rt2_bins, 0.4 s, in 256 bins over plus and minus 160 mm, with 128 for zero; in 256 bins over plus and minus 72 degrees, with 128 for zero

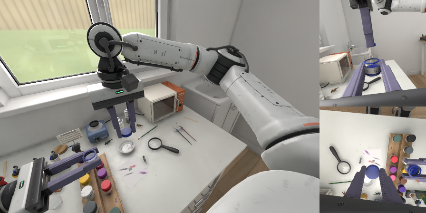R 432 -119 298, 0 0 -100, 7 100 0, 35. L 430 -12 252, 0 -100 0, -100 0 0, 36. Base. Head -35 34. Camera 142 -51 580, 68 -47 -56, -57 -82 0

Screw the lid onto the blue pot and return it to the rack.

0 126 197 133 128 128 152 205 128 128 128 128 128 128 255 128 128 128 128 128
